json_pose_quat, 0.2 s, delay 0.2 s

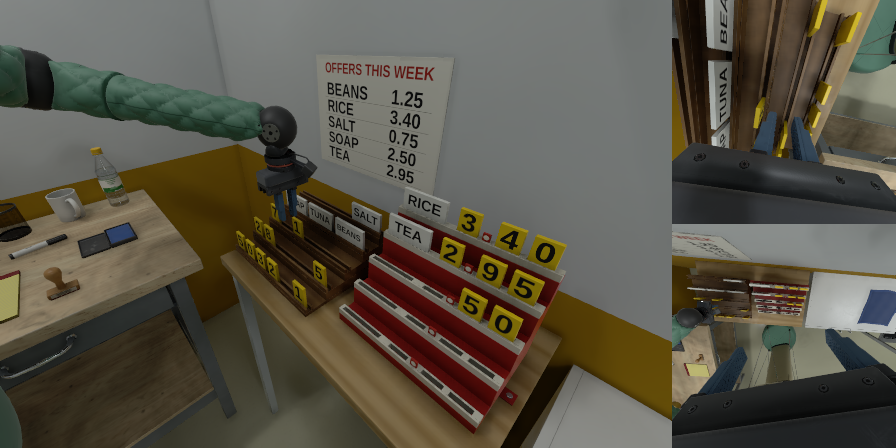R 654 -229 678, 0 0 -100, 0 -100 0, 110. L 688 189 107, 0 0 -100, -95 30 0, 22. Camera 199 -256 474, 72 45 -53, 51 -86 -3
{"right": {"position": [0.654, -0.229, 0.678], "rotation": [0.000, 1.000, 0.000, -0.001], "gripper": 0.110}, "left": {"position": [0.688, 0.189, 0.107], "rotation": [0.000, 0.591, -0.807, 0.001], "gripper": 0.022}}

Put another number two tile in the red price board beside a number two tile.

{"right": {"position": [0.654, -0.228, 0.678]}, "left": {"position": [0.705, 0.289, 0.084], "rotation": [-0.001, 0.591, -0.806, 0.000]}}
